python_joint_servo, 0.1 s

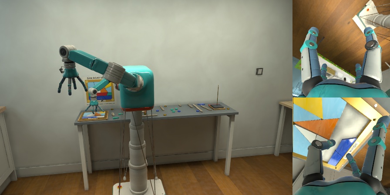R joints 40 74 -67 101 74 -65 -35, 386 -425 67, 0 -1 -100, 29 96 -1, 43, tips 0 -28 123, 93 0 111, 0 28 123, -96 0 109. L joints 91 92 -62 99 -68 110 -57, 389 429 485, 0 0 -100, 0 -100 0, 126, tips 0 73 123, 73 0 123, 0 -73 123, -73 0 123. Torso joints 552. Base. Camera 130 1606 738, -13 -96 -26, -99 14 -2
right.servo_j([0.699, 1.292, -1.163, 1.770, 1.288, -1.137, -0.606])
right.gripper.move(0.043)
right.move_thumb(0.000, -0.028, 0.123)
right.move_index(0.093, 0.000, 0.111)
right.move_middle(0.000, 0.028, 0.123)
right.move_ring(-0.096, 0.000, 0.109)
left.servo_j([1.596, 1.599, -1.087, 1.733, -1.190, 1.917, -0.992])
left.gripper.move(0.126)
left.move_thumb(0.000, 0.073, 0.123)
left.move_index(0.073, 0.000, 0.123)
left.move_middle(0.000, -0.073, 0.123)
left.move_ring(-0.073, 0.000, 0.123)
torso.move(0.552)
base.move(0.000, 0.000, 0.000)

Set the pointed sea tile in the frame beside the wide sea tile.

right.servo_j([0.615, 1.374, -1.113, 1.798, 1.310, -1.095, -0.259])
right.move_thumb(0.000, -0.029, 0.123)
right.move_index(0.097, 0.000, 0.108)
right.move_middle(0.000, 0.029, 0.123)
right.move_ring(-0.097, 0.000, 0.108)
